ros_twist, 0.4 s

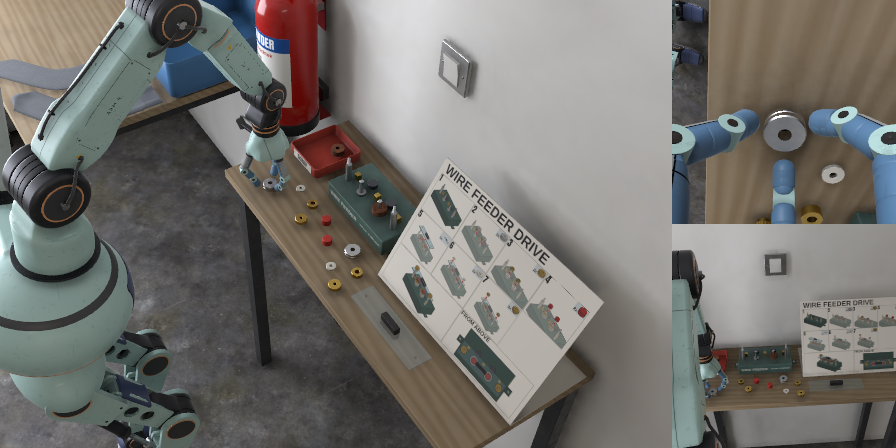R 443 106 26, 0 0 -100, 97 -24 0, 42, tips 0 -29 146, 25 15 147, -25 14 146. Base. Camera -75 -1178 1361, 32 60 -73, 88 -47 1

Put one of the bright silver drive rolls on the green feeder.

twist: {linear: {x: 0.002, y: 0.000, z: -0.021}, angular: {x: 0.00, y: 0.00, z: 0.00}}
gripper: {position: 0.042}
thumb: {thumb_x: 0.000, thumb_y: 0.000, thumb_z: 0.000}
index: {index_x: 0.000, index_y: 0.000, index_z: 0.000}
middle: {middle_x: 0.000, middle_y: 0.000, middle_z: 0.000}
cmd_vel: {linear: {x: 0.000, y: 0.000}, angular: {z: 0.000}}
